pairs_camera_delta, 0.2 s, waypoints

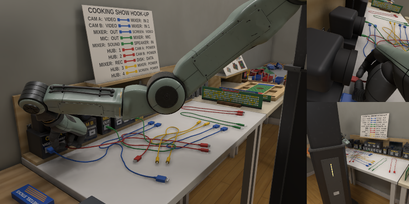R -301 156 866, -30 84 46, 73 -11 67, 0, tips 19 43 128, 24 69 132, 8 54 75, -13 52 68. Base. Camera 426, -1 -96 -27

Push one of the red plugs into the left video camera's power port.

position x=-3 y=+0 z=+2 rotation rx=-0.1 ry=-0.1 rz=+0.0 thumb thumb_x=+0 thumb_y=-1 thumb_z=+0 index index_x=+0 index_y=+1 index_z=+0 middle middle_x=+0 middle_y=-1 middle_z=+1 ring ring_x=+0 ring_y=+0 ring_z=+0 | base forward=+0 left=+0 turn_left=+0.0
